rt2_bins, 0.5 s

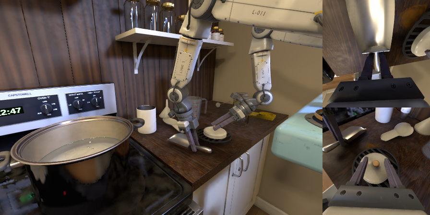R 694 -119 63, 60 52 -61, 66 -75 0, 49. L 665 61 25, -18 -27 -95, 15 -96 24, 16. Camera 307 516 355, 76 -59 -27, -61 -79 -1

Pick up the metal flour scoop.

0 130 106 187 154 102 153 44 138 129 154 142 107 71 255
